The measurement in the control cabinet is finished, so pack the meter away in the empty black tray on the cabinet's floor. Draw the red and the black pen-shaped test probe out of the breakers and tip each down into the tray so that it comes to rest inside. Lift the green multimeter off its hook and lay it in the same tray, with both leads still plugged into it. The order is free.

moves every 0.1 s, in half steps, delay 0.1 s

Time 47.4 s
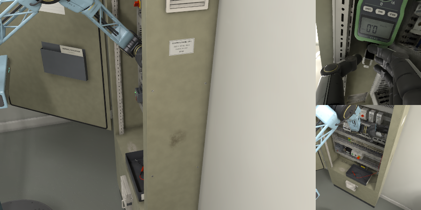C533 R513663560555498417582517554032t500471676i530506675m500527678r470527678e409584566

hold
hold
R498500502
R495500506
R493500507
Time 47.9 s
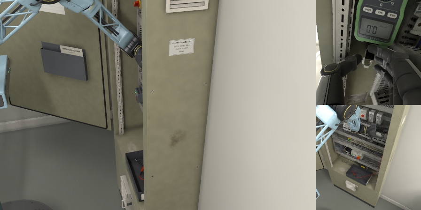C533 R513663560555498417582517554032t500471676i530506675m500527678r470527678e409584566

R493500507
R493500507
R495500508
R495500508
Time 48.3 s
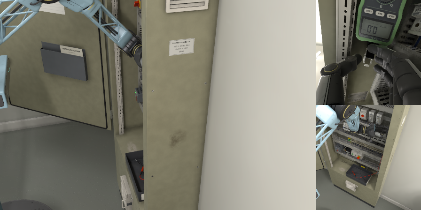C533 R512663561555498417582517554032t500471676i530506675m500527678r470527678e409584567

R495500508
R495502506
R496502504
R498500502
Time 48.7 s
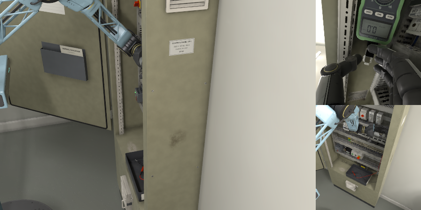C533 R511663563555498417582517554032t500471676i530506675m500527678r470527678e409584568

hold
hold
hold
R500496500506500497500i500520503
R500490500514500495500
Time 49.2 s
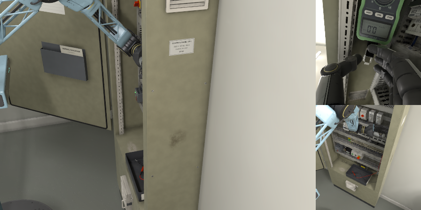C533 R510663563555498417582517554032t500471676i530506675m500527678r470527678e409583568

R498484498521500494500
R498482498523500492500
R500488498519500492500
R502490500513500493500
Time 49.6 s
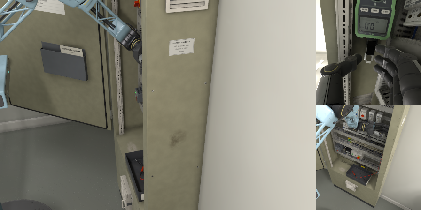C533 R510661563555507417583506555032t500471676i530526678m500527678r470527678e405580565

hold
R498498500502500500500
hold
R500500500
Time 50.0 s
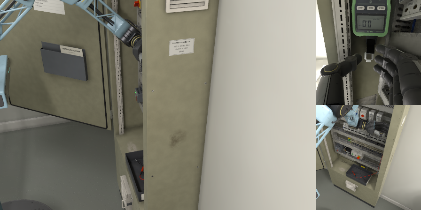C533 R510659563555510417583500556032t500471676i530526678m500527678r470527678e404578564

Ri500496501
Ri500494500
Ri500494499
Ri500493498
Ri500493499
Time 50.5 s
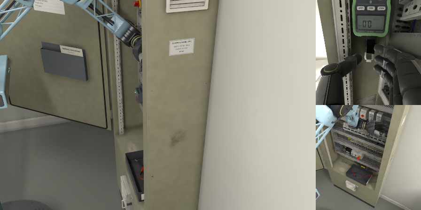C533 R510659563555510417583500556032t500471676i530521679m500527678r470527678e403578564

Ri500494499
Ri500494499
Ri500494499
Ri500494499
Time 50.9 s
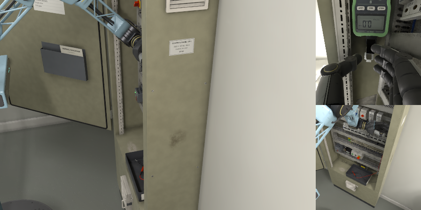C533 R510659563555510417583500556032t500471676i530514677m500527678r470527678e404578564

Ri500494499
Ri500496499
hold
hold
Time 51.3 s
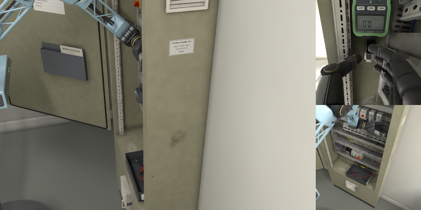C533 R510659563555510417583500556032t500471676i530507676m500527678r470527678e404578564

R502504498492500503500
R505508494483500507500
R505512492479500508500e522520506
R505512492477500508500e522522506
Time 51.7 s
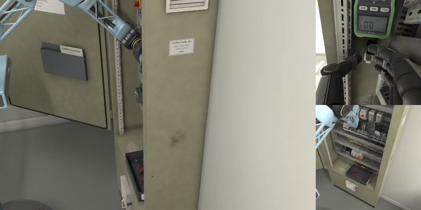C533 R511660562555507417583506556032t500471676i530507676m500527678r470527678e405579565

R507510491481500506500
R509510489490498505500
R507510491
R505510492498500500500
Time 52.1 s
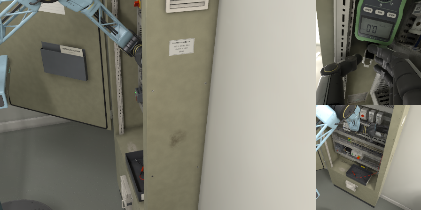C533 R513663560556499417582517555032t500471676i530506676m500527678r470527678e409583566

hold
R502504500
hold
hold
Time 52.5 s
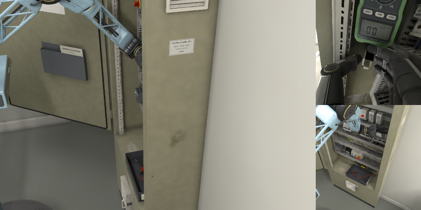C533 R513664559556498417582517554032t500471676i530506675m500526678r470527678e410584566

Ri500501499
hold
Ri500502500
Ri500502501
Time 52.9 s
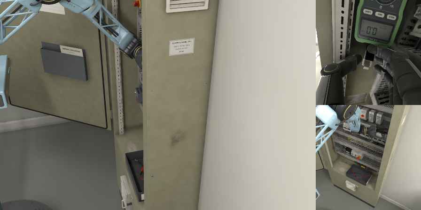C533 R513664559556498417582517554032t500471676i530506674m500527678r470527678e410584566

Ri500502502
Ri500501502
hold
hold
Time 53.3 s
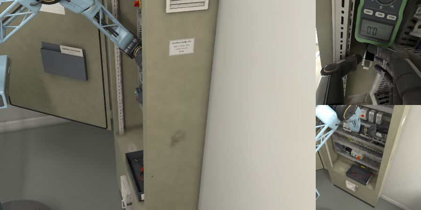C533 R513664559555498417582517554032t500471676i530506676m500527678r470527678e410584566

hold
R498502504i500500499
R495504506
R493504507i500501499
R493502507
R493504509i500502499
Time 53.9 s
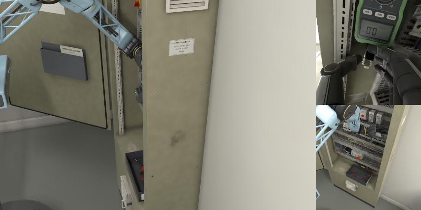C533 R512664560555498417582517554032t500471676i530506675m500527678r470527678e410584566

R493504511i500501500
R495504512
R495502510i500499501
R495500506
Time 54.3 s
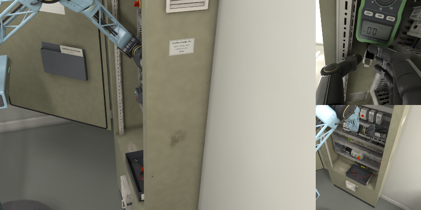C533 R511664562555498417582517554032t500471676i530507675m500527678r470527678e410584567

R496500504
hold
hold
hold
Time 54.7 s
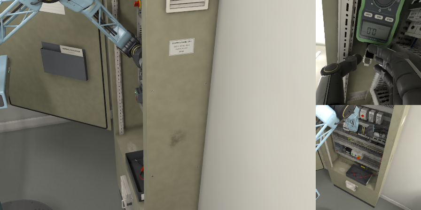C533 R510664563556498417582518554032t500471676i530506675m500527678r470527678e410584568

hold
hold
hold
R500494500508500497500i500520503
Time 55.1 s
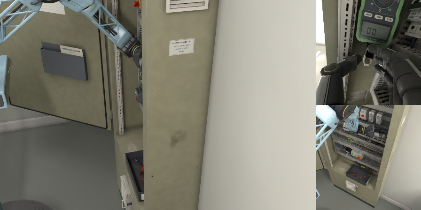C533 R511664563555498417582518554032t500471676i530506675m500527678r470527678e410584568

R498486500515502493500
R498480500519502492500
R500480502523500492500
R500484500521500494500
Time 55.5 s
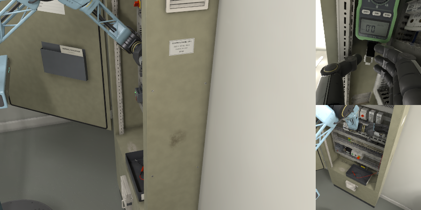C533 R510662563555502416583511555032t500471676i530523678m500527678r470527678e407581566

R498488500514500495500
R498494500
R500498500
hold
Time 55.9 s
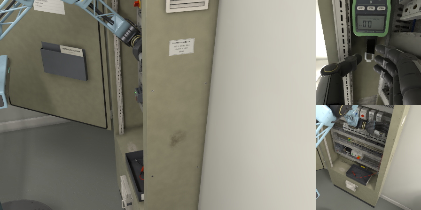C533 R510659563555511417583500555032t500471676i530526679m500527678r470527678e403578564

hold
Ri500496501
Ri500494500
Ri500494499
Ri500493498
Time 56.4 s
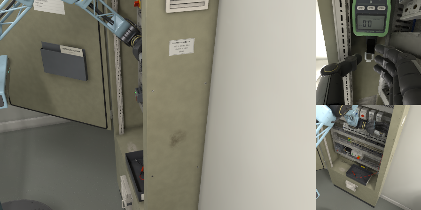C533 R510659563555511417583500556032t500471676i530523679m500527678r470527678e403578564

Ri500493498
Ri500494499
Ri500494499
Ri500494499
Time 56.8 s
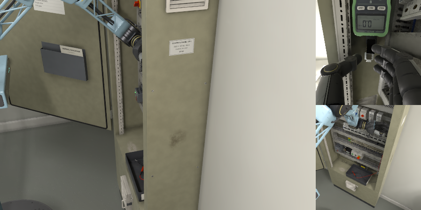C533 R510659563555511417583500556032t500471676i530515677m500527678r470527678e403578564

Ri500494499
Ri500494499
Ri500496499
hold
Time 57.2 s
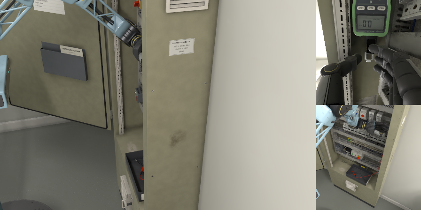C533 R510659563555511417583500556032t500471676i530509676m500527678r470527678e403578564

R500502498500502498500
R505510492499502492500
R511518485497500488500e521524492
R514518483499500490500
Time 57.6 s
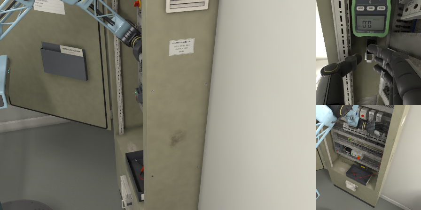C533 R511660562555509417584498555032t500471676i530506675m500527678r470527678e404579564

R512514483
R505512490498500498500
R502512498
hold
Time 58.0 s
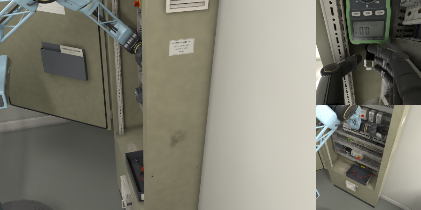C533 R513664559555506417583495555032t500472676i530506675m500527678r470527678e408583563

hold
hold
hold
hold
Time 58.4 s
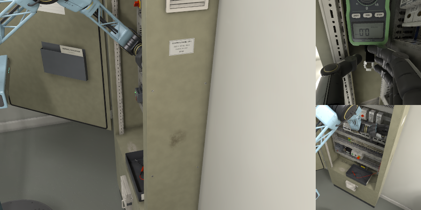C533 R513664559555505417583494555032t500472676i530506675m500527678r470527678e408583563

hold
Ri500501500
hold
Ri500501501
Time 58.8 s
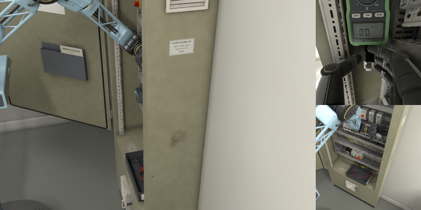C533 R513664559555505417583494555032t500472676i530506675m500527678r470527678e408583563

hold
hold
Ri500500501
hold
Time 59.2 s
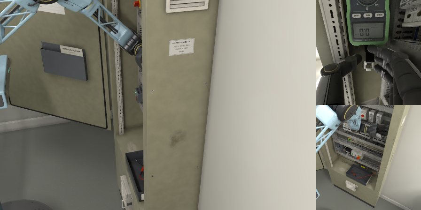C533 R513664559555505417583494555032t500472676i530506676m500527678r470527678e408583563

hold
R498504502i500500499
R496504504i500501499
R495504506i500502499
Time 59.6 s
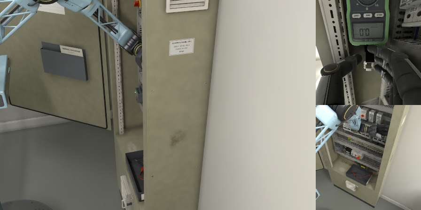C533 R513664559555505417583494555032t500472676i530506676m500527678r470527678e408583563

R495504508
R495504510i500501500
R493504509
R493504509
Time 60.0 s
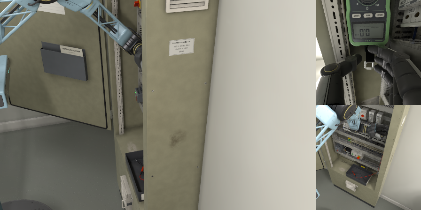C533 R512664560555505417583494555032t500472676i530507675m500527678r470528678e408583564

R493504509i500499499
R493504511i500500499
R495504512
Ri500499499
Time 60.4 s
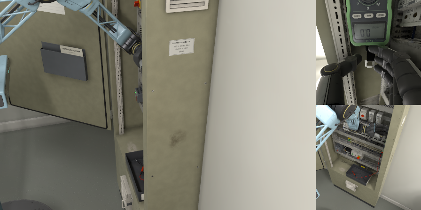C533 R511664562555505417584494555032t500472676i530509675m500527678r470527678e408583565

hold
hold
hold
R500500500500500500500
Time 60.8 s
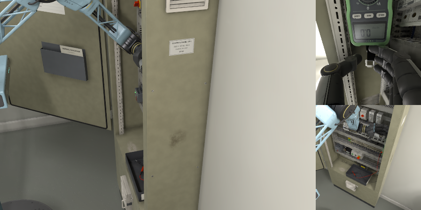C533 R510664562555504417584494555032t500472676i530509675m500527678r470527678e408583565

hold
Ri500499500
hold
R500500504
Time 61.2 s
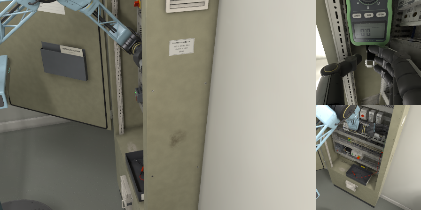C533 R511664562555504416584494555032t500472676i530509675m500527678r470527678e408583565

hold
hold
hold
hold
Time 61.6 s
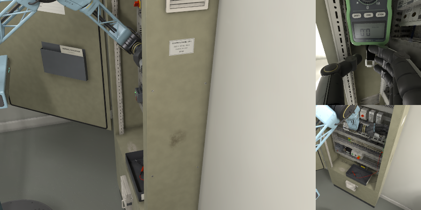C533 R511664562555504416584494555032t500472676i530509675m500527678r470527678e408583565

hold
R498492504502500504500i500521503
R497482506501498506500i500525503
R497478506503498510500i500520502
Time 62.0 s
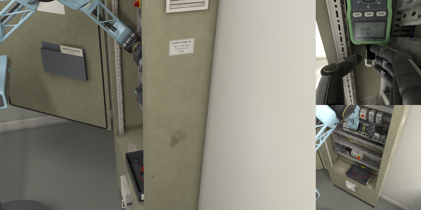C533 R511663562555505417584495555032t500472676i530513676m500527678r470527678e407582565

R497480506503498512500i500504500
R500488502501500508500i500497500
R500496500
hold
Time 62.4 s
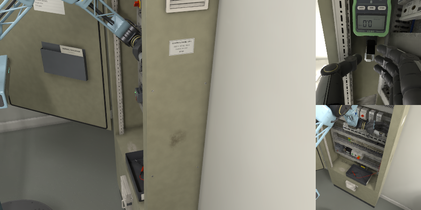C533 R510659563555510417583500555032t500472676i530528678m500527678r470527678e404578565

hold
hold
hold
hold
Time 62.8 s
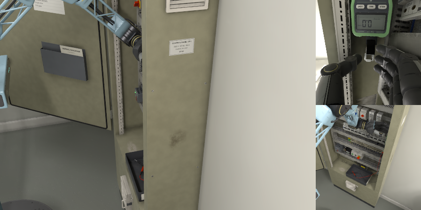C533 R510659563555510417583500555032t500472676i530527678m500527678r470527678e404578565

hold
hold
hold
hold
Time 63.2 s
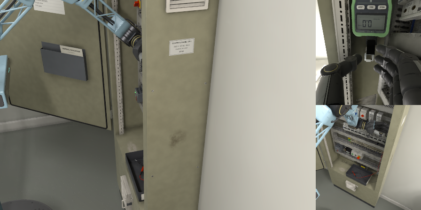C533 R510660563555510417583500555032t500472676i530527678m500527678r470527678e404578565

hold
hold
hold
hold
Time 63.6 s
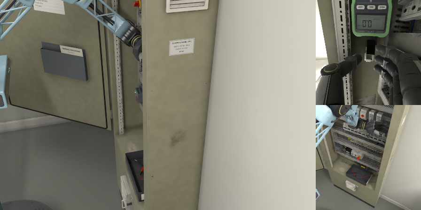C533 R510660563555510417583500555032t500472676i530527678m500527678r470527678e404578565

hold
hold
hold
hold
R507500493
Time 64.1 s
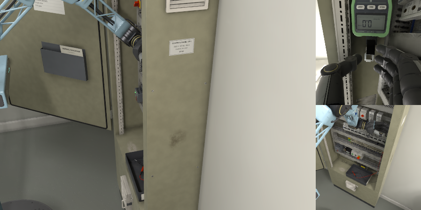C533 R510660563555510417583500555032t500472676i530527678m500527678r470527678e404578565

R512500483
R514500477
R514498479e499504486
R507498489e499502488
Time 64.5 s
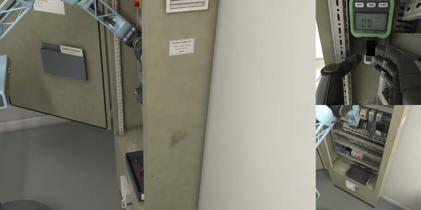C533 R512660560555510417583500555032t500472676i530527678m500527678r470527678e404578564

hold
hold
hold
Rt500501500i500498500m500498500r500498500
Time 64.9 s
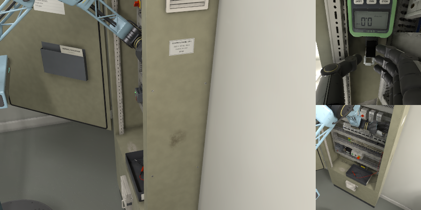C533 R513659559555510417583500555032t500472676i530527678m500527678r470527678e404579563

Rt500504500i500495500m500495500r500495500
Rt500503499i500498499m500498499r500498499
Rt500513496i500494498m500493498r500494498
Rt500523491i500489496m500488496r500489496
Rt500523490i500488496m500486495r500489496
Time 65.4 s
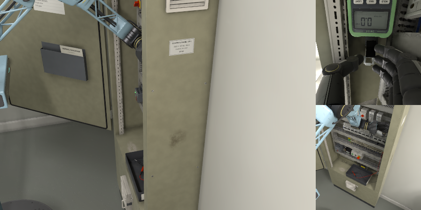C533 R513659559555510417583500555026t500476675i530523677m500525678r470523677e404579563

Rt500519491i500492497
Rt500517493i500490497m500483495r500496500
Rt500514495i500491497m500483495r500499501
Rt500512496i500492498m500484496r500501501
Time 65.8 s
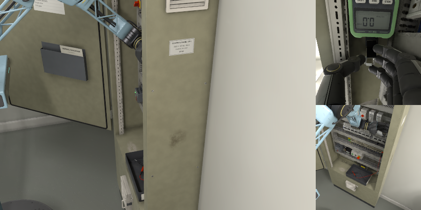C533 R513659558555510417583500555022t500481673i530520677m500526678r470512674e404579563

Rt500510497i500494498m500485496r500502501
Rt500508497i500495498m500489497r500504501
Rt500506498i500497499m500491497r500504501
Ri500511499m500483495r500481490
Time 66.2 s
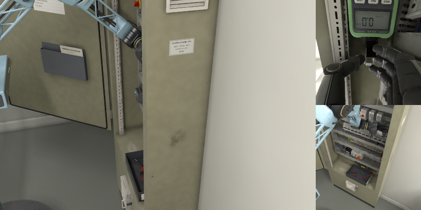C533 R513659559555510417583500555023t500479674i530518676m500525679r470515675e404579563

Ri500513500m500481494r500481491
Rt500507498i500513501r500482490
Ri500507501m500483495r500483489
Ri500510502r500484488
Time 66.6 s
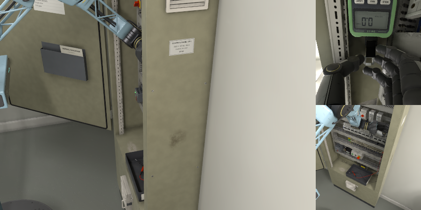C533 R513659559555510417583500555023t500478675i530528676m500524678r470495665e404579563

Rt500509497i500511501r500485487
R502500502i500511501r500489489
Ri500509500r500493490
hold
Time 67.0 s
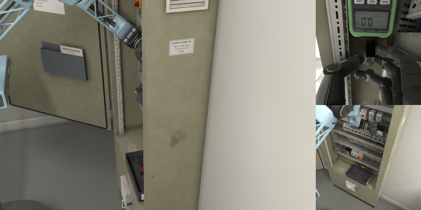C533 R513659559555510417583500555023t500478675i530532677m500524679r470479651e404579563

hold
hold
hold
R504494504502500500500
R504486502
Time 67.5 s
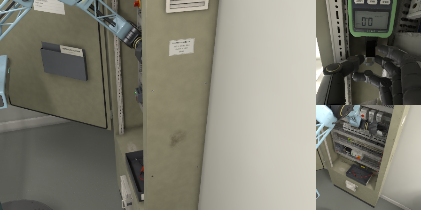C533 R513659558555510417583500555023t500478675i530532677m500524679r470475645e404579563

R502482502
R502482502
Ri500494500r500499493
R500494502i500489500
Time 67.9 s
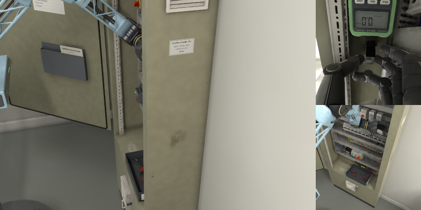C533 R513657559555511417583500556023t500478675i530538677m500524679r470475645e402577563

R491496509498498500500i500492500r500499493
R484496519498496500500i500499500r500499493
R480496524500496498500r500499493
R480496524500496500500r500500493
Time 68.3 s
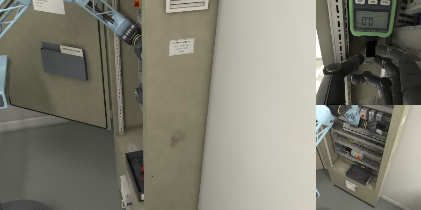C533 R512657561556511418582501557023t500478675i530529677m500524679r470474636e401576564

R478498524e494492503
R474498526500498500500e494492503
R472500528e491490507
R467498529500498500500e489490509
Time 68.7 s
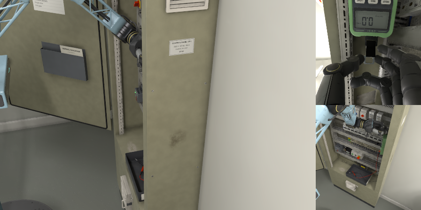C533 R507657566558511420581500559023t500478675i530530677m500524679r470474629e400574565

R461504537502498502500
R454508542504498502500
R452514546504496502500
R452518546504496502500e497494514
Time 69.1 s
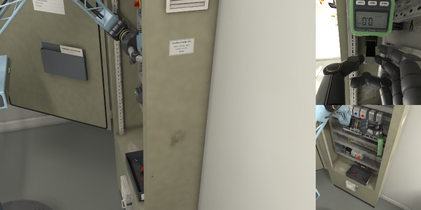C533 R499658574560513421580500561023t500478675i530530677m500524679r470474629e397571568

R454530546506498505500e509504513
R460546547506500505500e519514516
R466562547506498505500e534530519
R472574546506498505500e545540518
